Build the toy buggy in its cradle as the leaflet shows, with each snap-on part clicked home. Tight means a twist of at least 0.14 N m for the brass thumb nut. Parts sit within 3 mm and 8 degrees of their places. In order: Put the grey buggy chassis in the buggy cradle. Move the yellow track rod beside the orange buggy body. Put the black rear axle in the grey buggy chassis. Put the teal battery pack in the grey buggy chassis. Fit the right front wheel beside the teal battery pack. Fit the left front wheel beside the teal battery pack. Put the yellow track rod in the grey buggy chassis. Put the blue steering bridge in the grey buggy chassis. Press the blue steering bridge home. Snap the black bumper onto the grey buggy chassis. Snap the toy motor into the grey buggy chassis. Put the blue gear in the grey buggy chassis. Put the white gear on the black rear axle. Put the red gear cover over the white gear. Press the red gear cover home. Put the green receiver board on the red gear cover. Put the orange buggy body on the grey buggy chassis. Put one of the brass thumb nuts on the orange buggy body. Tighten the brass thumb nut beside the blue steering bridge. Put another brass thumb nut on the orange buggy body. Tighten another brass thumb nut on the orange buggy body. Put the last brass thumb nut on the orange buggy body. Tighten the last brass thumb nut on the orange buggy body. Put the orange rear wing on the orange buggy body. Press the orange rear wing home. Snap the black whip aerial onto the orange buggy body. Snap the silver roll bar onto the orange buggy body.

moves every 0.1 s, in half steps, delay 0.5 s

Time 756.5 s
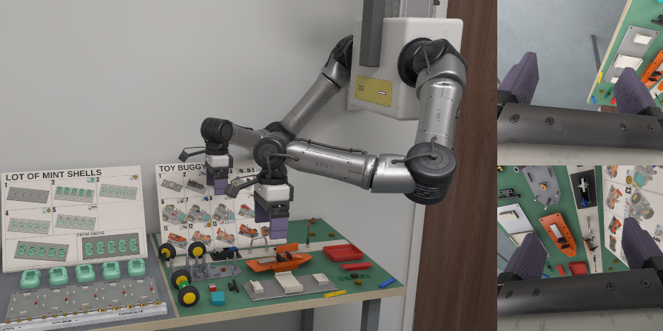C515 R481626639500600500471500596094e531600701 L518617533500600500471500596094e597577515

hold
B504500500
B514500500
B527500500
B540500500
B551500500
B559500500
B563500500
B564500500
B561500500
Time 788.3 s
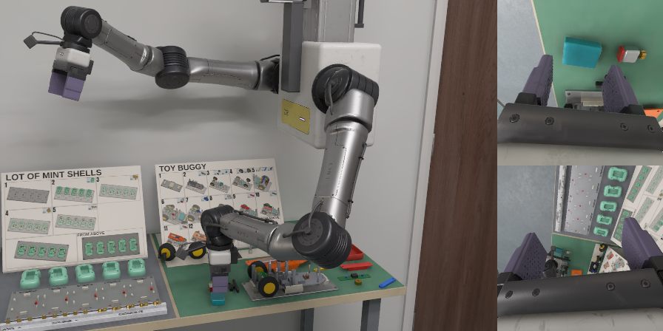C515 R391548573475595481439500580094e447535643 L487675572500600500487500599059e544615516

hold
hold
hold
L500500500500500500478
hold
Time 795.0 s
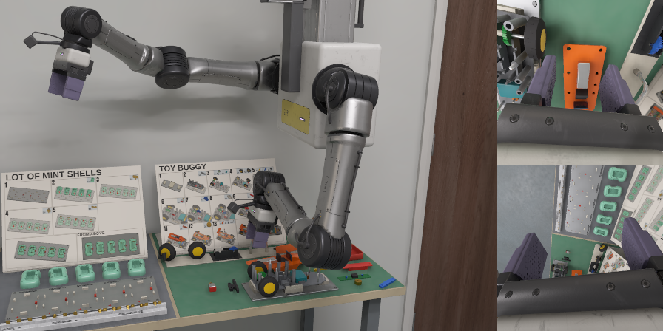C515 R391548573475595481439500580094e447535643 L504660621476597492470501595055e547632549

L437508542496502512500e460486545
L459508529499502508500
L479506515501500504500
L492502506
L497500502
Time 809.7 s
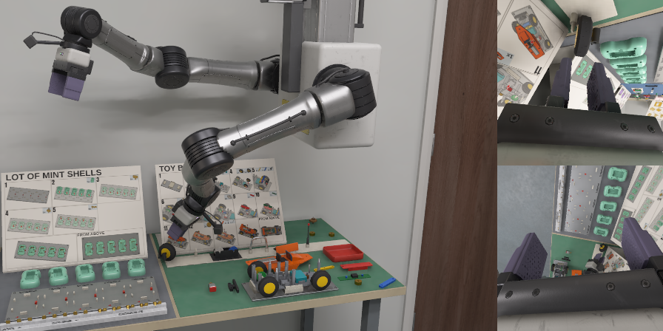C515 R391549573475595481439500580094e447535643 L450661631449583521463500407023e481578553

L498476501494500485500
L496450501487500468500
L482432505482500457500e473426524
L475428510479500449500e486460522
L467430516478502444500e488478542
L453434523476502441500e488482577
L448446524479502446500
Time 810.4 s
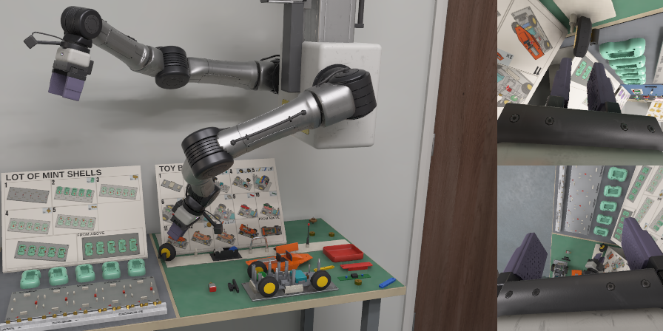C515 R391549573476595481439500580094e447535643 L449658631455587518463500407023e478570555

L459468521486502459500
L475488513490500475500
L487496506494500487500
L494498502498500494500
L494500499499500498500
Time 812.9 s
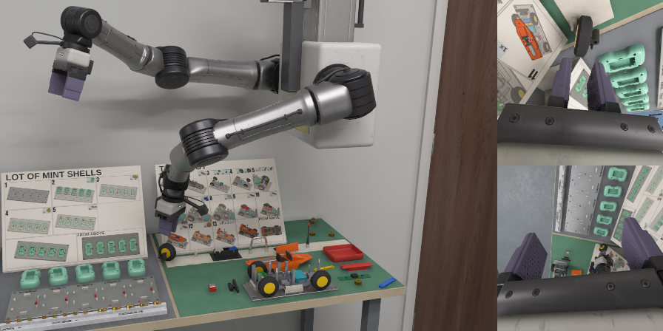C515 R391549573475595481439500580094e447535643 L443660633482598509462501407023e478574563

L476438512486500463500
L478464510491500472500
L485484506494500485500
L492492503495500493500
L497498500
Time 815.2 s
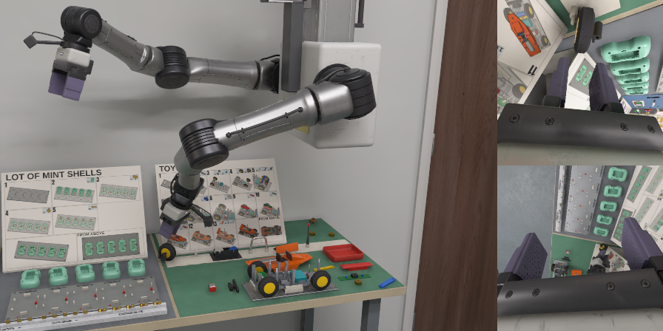C515 R391549573475595481439500580094e447535643 L444664633456588519463501407028e480579558

L500512500
L498506501
hold
hold
hold
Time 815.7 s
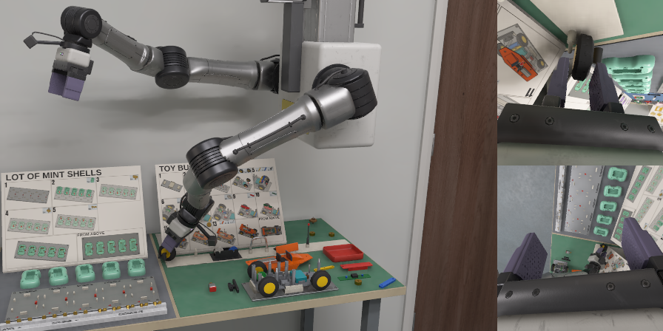C515 R391549573475595481439500580094e447535643 L445673633450584522463501407028e483586558

L500500500500500500480
hold
hold
hold
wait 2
L500488500
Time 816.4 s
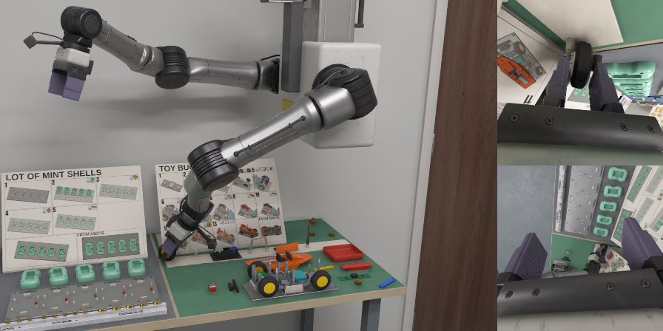C515 R391549573475595481439500580094e447535643 L445673633449584522463501407028e484586559

L500466500
L510444498500498500500
L530432494500494503500
L557442487500488503500
L586464484501484504500
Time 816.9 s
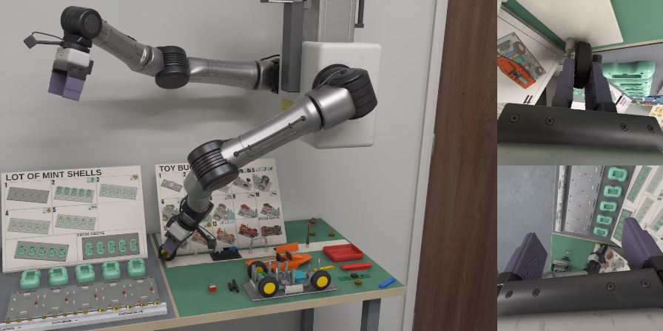C515 R391549573475595481439500580094e447535643 L445673633450584521463501407017e483586558

L603484480502482506500
L610496479502480506500
L610498479502478506500
L612500478499478506500
L612502478499480506500
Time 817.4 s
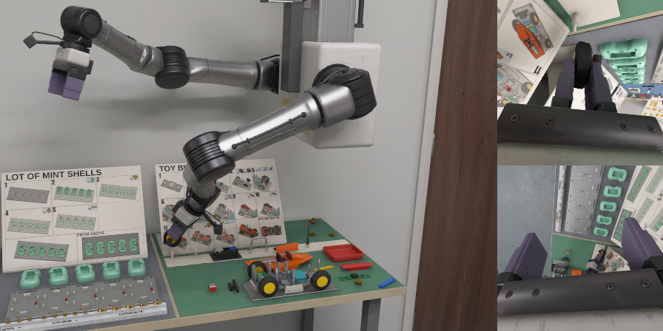C515 R391548573475595481439500580094e447535643 L453659631447583518468501405017e483581551

L612504478499480506500
L612504478500480507500e541560513
L610504479500480507500e547564516
L610506479499480506500e577582505
L612508478499480506500e608598491
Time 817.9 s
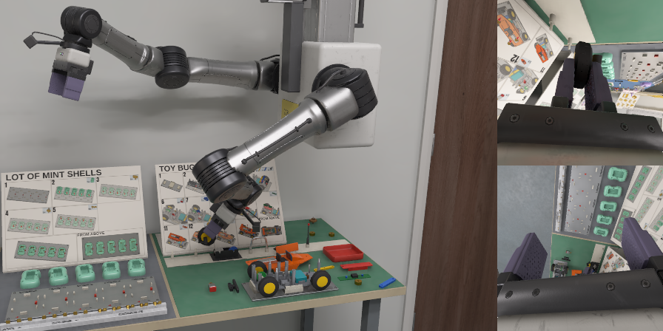C515 R391549573475595481439500580094e447535643 L482657625440579509486501401017e491594547

L610508479499480506500e626594485
L601506481499480506500e646586479
L595506482499482506500e672576470
L600510479499482506500e689562471
L604510478497482507500e680540479
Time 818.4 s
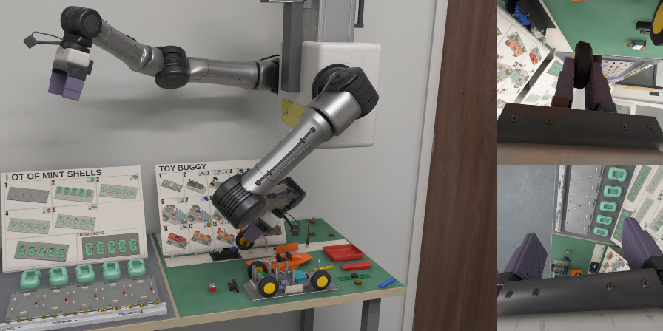C515 R391548573475595481439500580094e447535643 L514658619435576497506500400017e508614548

L589510482497484507500e649518486
L567508488499488506500e612504490
L539506493e573500493
L521504495500498500500e543498495
L506502498500498500500e525498497
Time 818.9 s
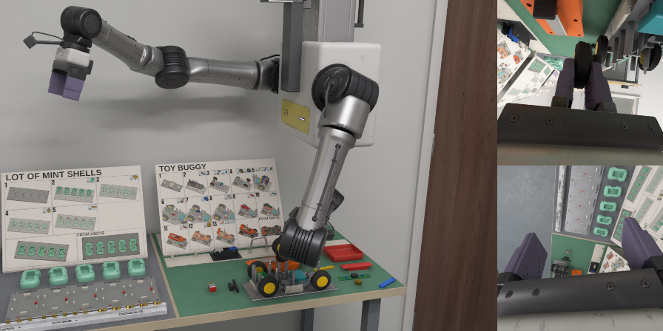C515 R391549573475595481439500580094e447535643 L538660615433573485522500402017e553631542

L503500500e519498499
Le512500499
hold
hold
hold
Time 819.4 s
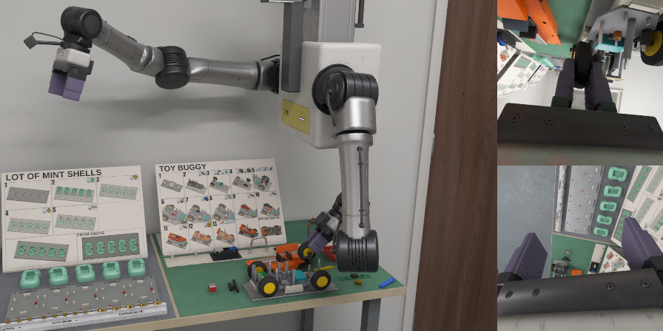C515 R391549573475595481439500580094e447535643 L552662612432571479529500404017e571632541

L498512501e507498500
L498522501e515498497
L500522500e518498497
L500514500e518498497
L500510500e520496498
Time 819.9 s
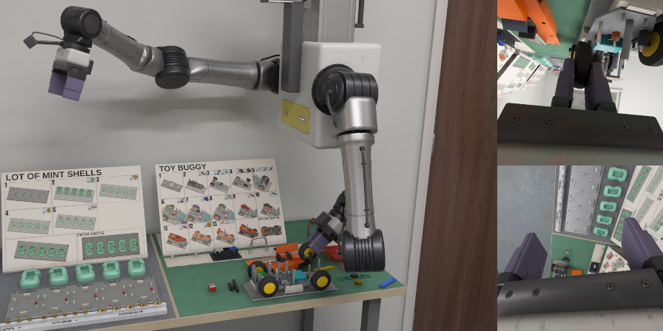C515 R391549573475595481439500580094e447535643 L552662612432571479530500404017e573632541

L500510500e520496498
Le519496499
hold
Le512498499
hold
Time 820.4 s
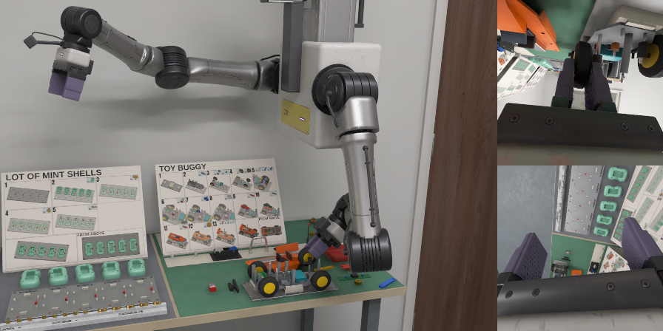C515 R391548573475595481439500580094e447535643 L552666612433571479530500404017e577631540

hold
hold
L500508500
L500518500e513498501
L500520500e521498502
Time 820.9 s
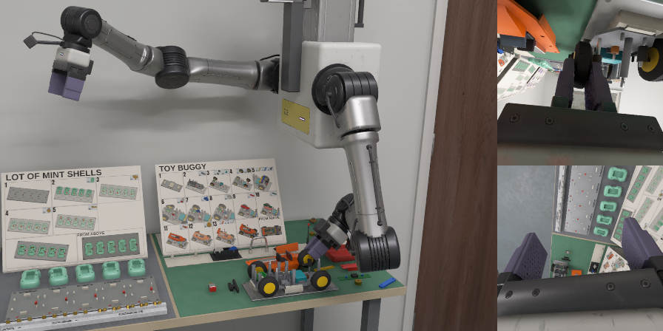C515 R391549573475595481439500580094e447535643 L551667612433571479530500405017e581630540

L502518499e520496501
L500516500e511498502
L500514500
hold
L500502500
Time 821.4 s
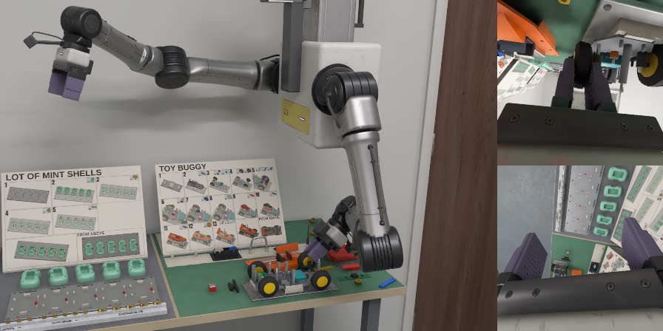C515 R391549573475595481439500580094e447535643 L551670612433571479530500405017e583630540

hold
hold
L500502500500500500510
L500502500500500500506
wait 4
L500494500
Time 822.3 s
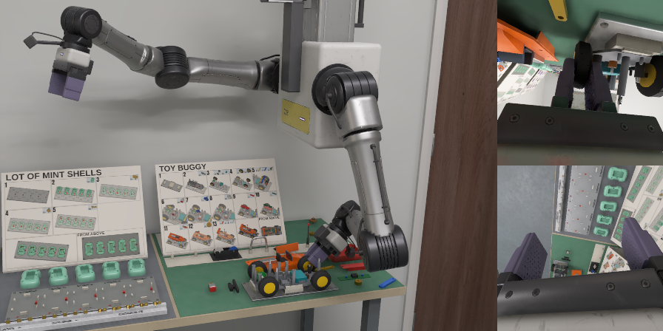C515 R391549573475595481439500580094e447535643 L552672612432570479530500404017e585630541

L500484500e513496498
L501468502501500494500e528492498
L504452502505498487500e536490499
L512460511511494470500e548490510
L526488526518492449500e544496525
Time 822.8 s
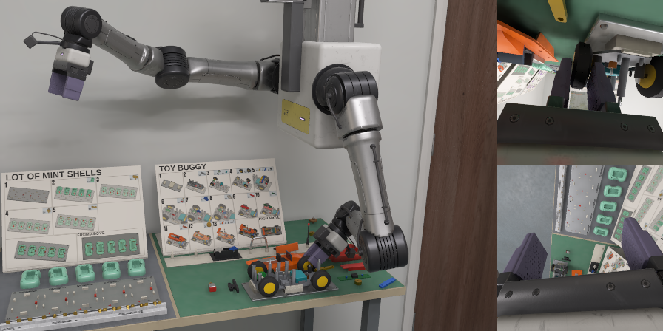C515 R391549573475595481439500580094e447535643 L551672612432570479530500404023e585630541

L535514536523490435500
L535526539525488431500
L530526533524490440500
L522522524520492455500
L515514514513496469500
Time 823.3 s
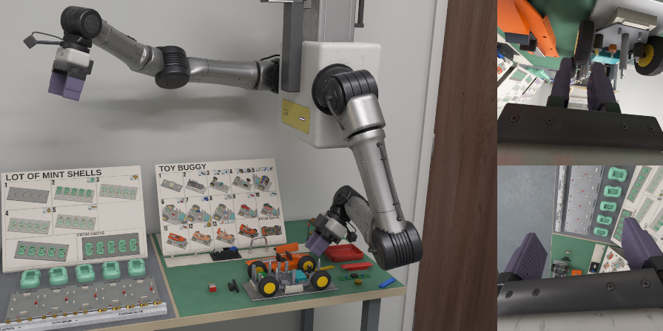C515 R391549573476595481439500580094e447535643 L555665616456589485534500406023e594628543

L509508509507498483500
hold
hold
L500500500500500500500
hold
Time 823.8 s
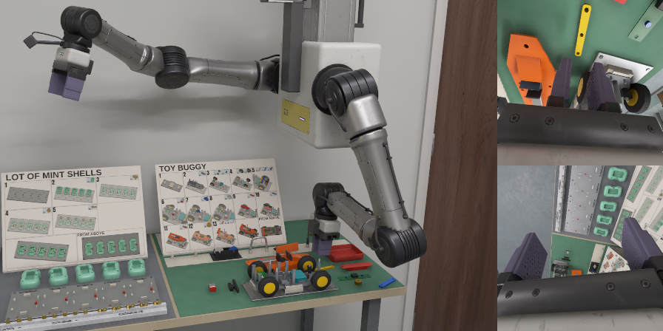C515 R391549573475595481439500580094e447535643 L561670622497600499540500409023e596629548

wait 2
L506520501500500500497
L509538503500500500497
L513550505
L513548505
L509538503
L503526500
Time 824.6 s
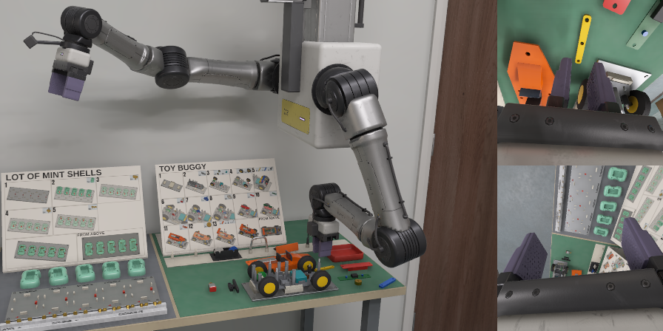C515 R391549573475595481439500580094e447535643 L562671623500600500541500409023e596629549

L500514500
L500506500
hold
hold
L500500500
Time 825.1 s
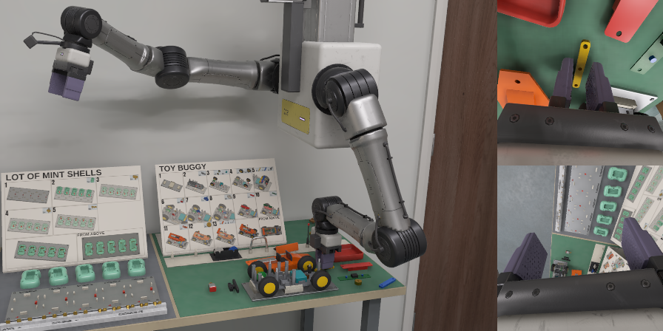C515 R391549573475595481439500580094e447535643 L565682624500600500541500409020e596629549

hold
hold
L500500500500498500480
hold
hold
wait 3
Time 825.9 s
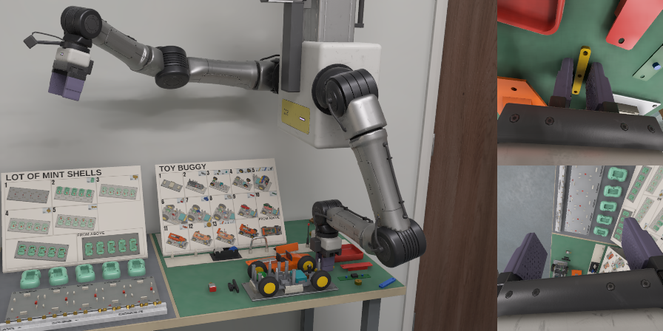C515 R391549573475595481439500580094e447535643 L565684624500600500541500409020e596629549

L500488500
L500466500
L499442498500494500500
L497424495500480500500
L490424485500460500500
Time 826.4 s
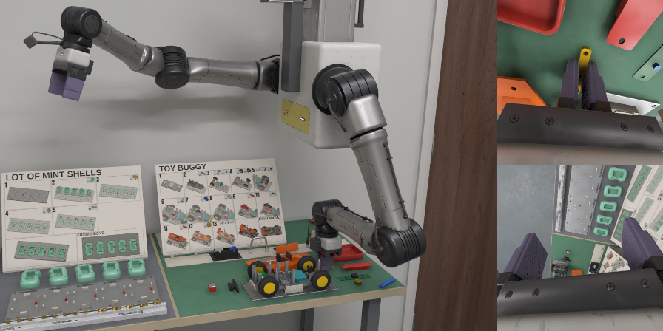C515 R391549573475595481439500580094e447535643 L565684624500600500542500409008e596629549

L481440469499440498500
L472458453499426498500
L467470445498422501500
L466478444498422501500
L464486442500422500500e538482505
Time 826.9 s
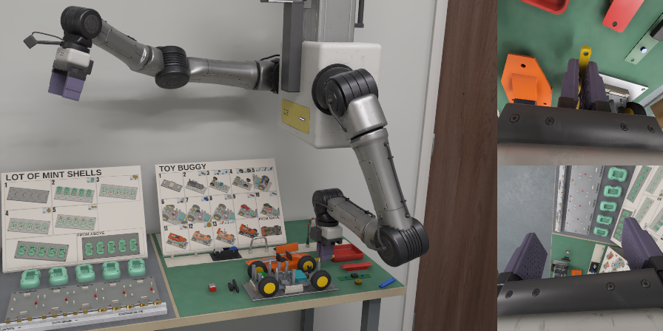C515 R391549573475595481439500580094e447535643 L564670623500600501550501414008e600628549

L462496441500424500500e536482509
L462508441498424501500
L470520453498432501500
L482528471500446500500
L492526486500464500500
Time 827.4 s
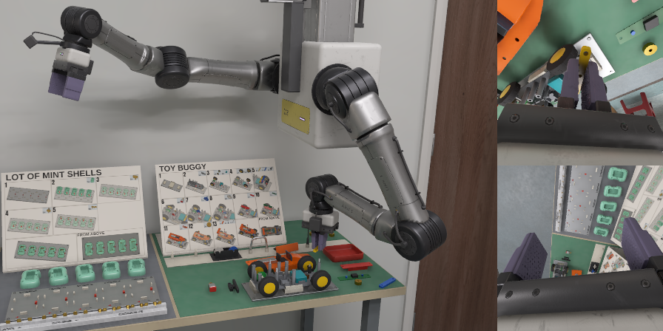C515 R391549573475595481439500580094e447535643 L556661610500600500593500465008e611623549

L497516495500480500500
L498506497498492501500
L497502500498496501500
hold
hold
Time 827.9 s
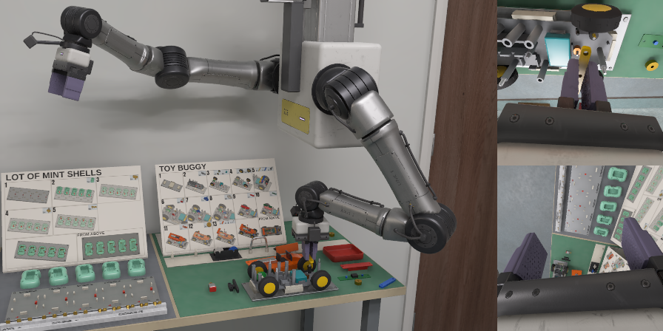C515 R391549573475595481439500580094e447535643 L549665598500600500597500523008e617620553

hold
L502518499
L502532499
L502534499
L500526500
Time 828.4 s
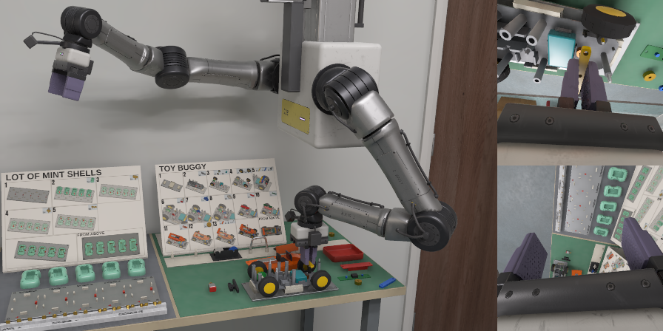C515 R391549573475595481439500580094e447535643 L548666598500600500595500530008e617620554

L500518500
L500512500
hold
hold
hold
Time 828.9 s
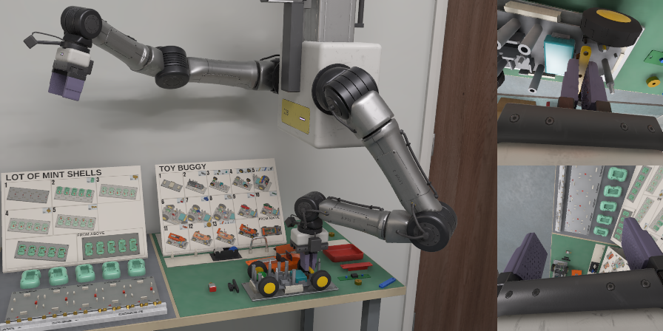C515 R391549573475595481439500580094e447535643 L549672598500600500595500530008e617620553

L500500500502500499510
L500500500502500499507
L498500501500500500500
hold
L500500500
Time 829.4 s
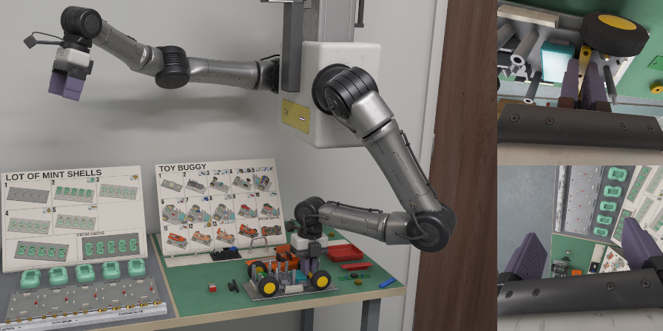C515 R391549573475595481439500580094e447535643 L549674598500600500595500530008e617620553

hold
L500494500
L500484500
L503464500497504500500
L506440498494508499500
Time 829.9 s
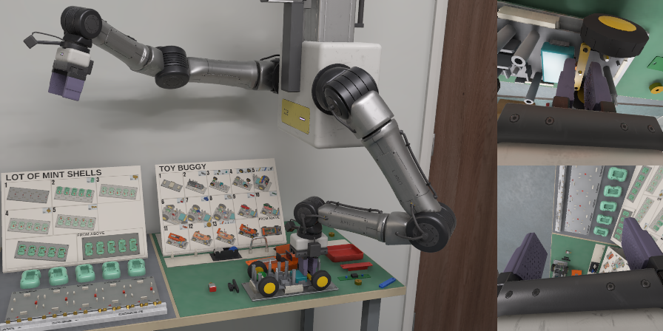C515 R391549573475595481439500580094e447535643 L548674598500600500595500530015e616620553

L527434501489520498500
L563450503481536497500
L593474504475548496500
L606496504472552498500
L604510506471550501500
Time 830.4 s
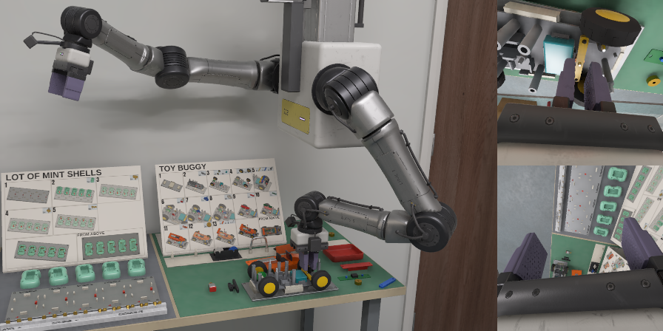C515 R391549573475595481439500580094e447535643 L549665598500600497597501526015e617620553

L602518507473550504500
L599524506475550506500
L599526506474552508500
L596528509476550512500
L595530510478550513500
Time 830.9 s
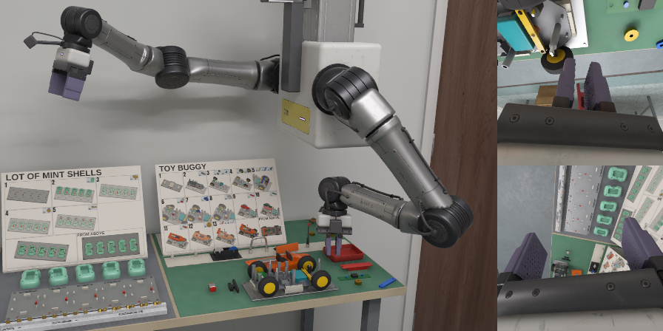C515 R391549573475595481439500580094e447535643 L574661599495597474598500483015e624613546

L583528508480544514500
L563522507485534510500
L541516503490522507500
L521510502495512503500
L510504500
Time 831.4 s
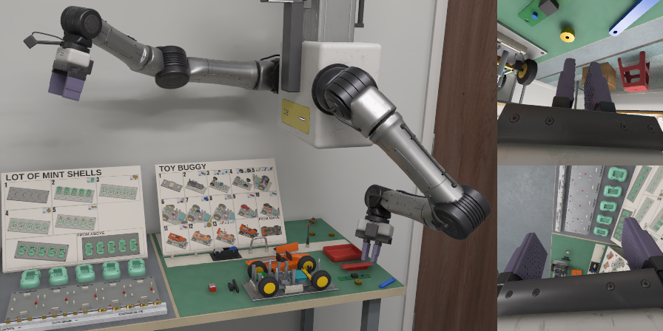C515 R391549573476595481439500580094e447535643 L600668601470587461580500440015e629606542

L503500500500502500500
hold
hold
L488512489500500500510
L477524477
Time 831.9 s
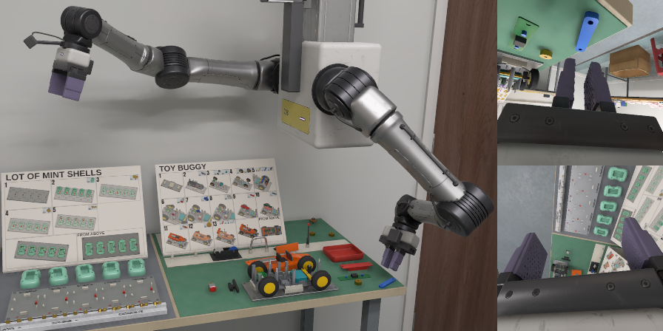C515 R391549573475595481439500580094e447535643 L608671602460583461570500429015e631605544

L469532470
L471532472
L479528480
L489522488
L495514496
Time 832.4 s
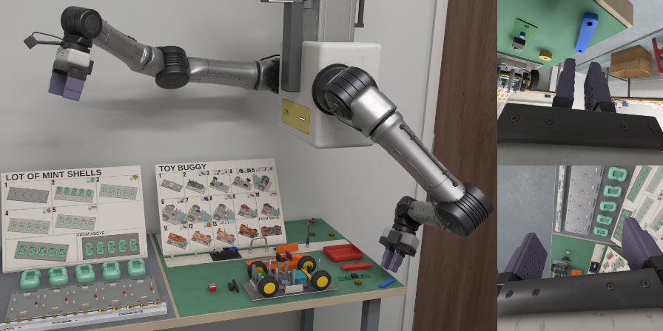C515 R391549573475595481439500580094e447535643 L605675599460583461570500428025e629606542

L499506498
hold
L500500500
hold
hold
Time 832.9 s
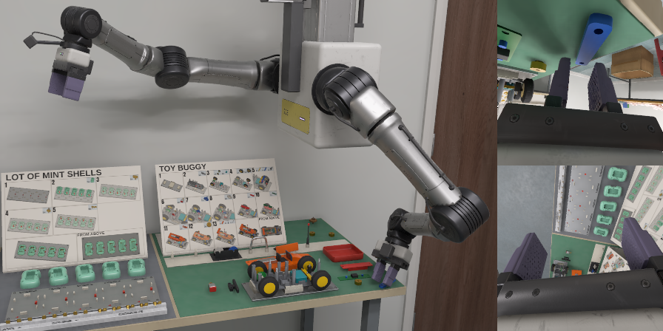C515 R391549573475595481439500580094e447535643 L601680595460583461570500428025e626608539

hold
L500500500500500500481
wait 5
L499496498500498500500
L493478497500488500500
L485458496500476500500
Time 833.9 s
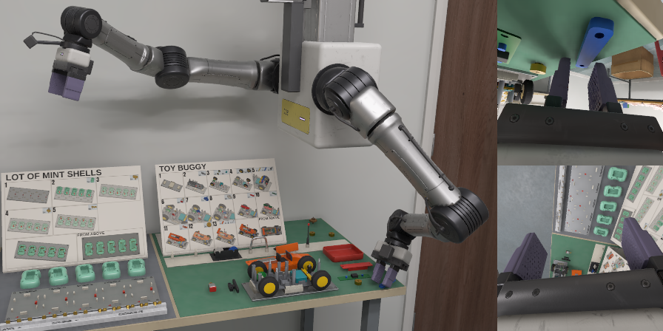C515 R391549573475595481439500580094e447535643 L600681595460583461570500428013e626608540

L462442495500460500500
L437436493500448500500
L419442493500442500500e522500548
L413452490498442501500e531500576
L408458491498440501500e528506600
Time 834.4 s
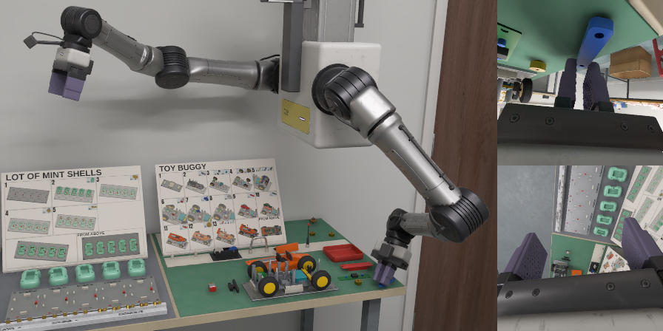C515 R391549573475595481439500580094e447535643 L599676595464583458576500435012e627607540

L405464490498440501500e516512625
L402472493498440501500e503514651
L408482494500444500500e483518665
L428498494500454500500e470516643
L451510495498468501500e468510605
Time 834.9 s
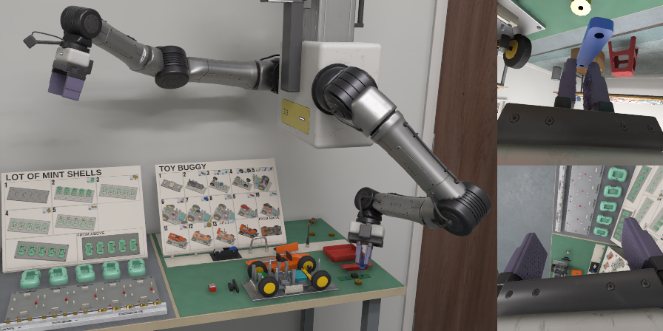C515 R391549573476595481439500580094e447535643 L579662592489583446598500481012e633607555

L472510498498482501500e478502566
L486506500498492501500e489498540
L494502499500496500500e497496519
hold
hold
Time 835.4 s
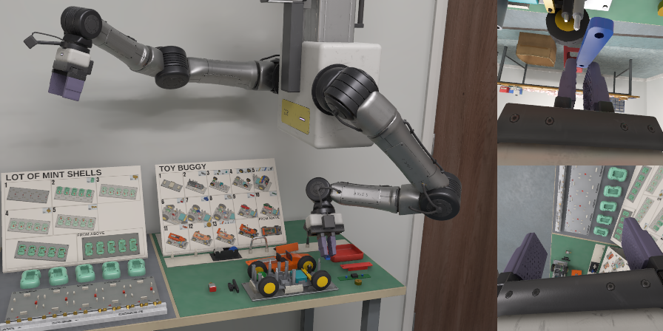C515 R391549573475595481439500580094e447535643 L559658590513583446597499524012e629611591

hold
L500518500
L500536500
L497540500
L498534501
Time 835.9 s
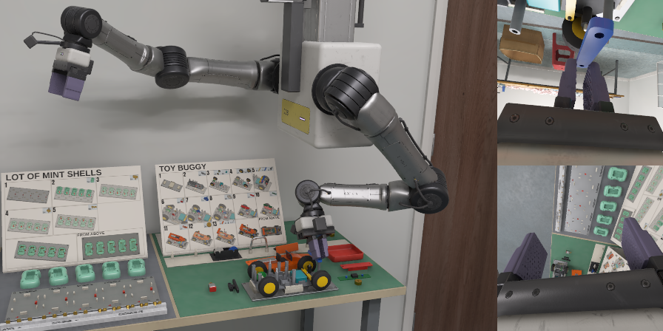C515 R391548573475595481439500580094e447535643 L556659590517583447595500530012e627610596

L498524501
L500514500
L500506500
hold
hold
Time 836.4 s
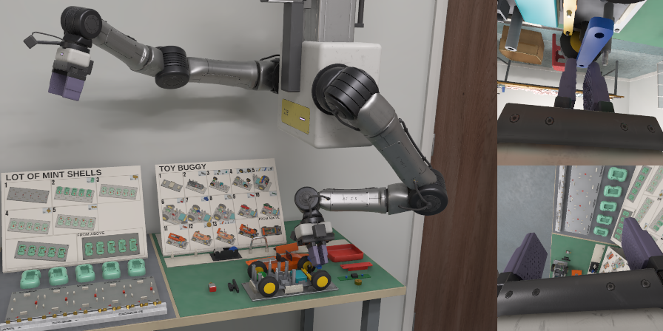C515 R391549573475595481439500580094e447535643 L556667590517583447595500530012e626612595

L500500500500502500510
L500500500500502500505
hold
hold
hold
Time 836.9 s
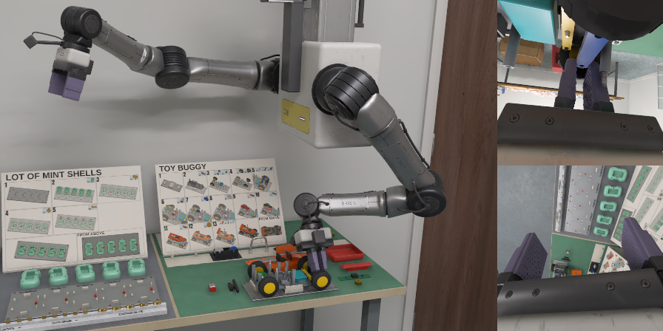C515 R391549573475595481439500580094e447535643 L556669590517583447595500530012e625612595

L496494501
L491488501
L481490511
L477498519
L480508521
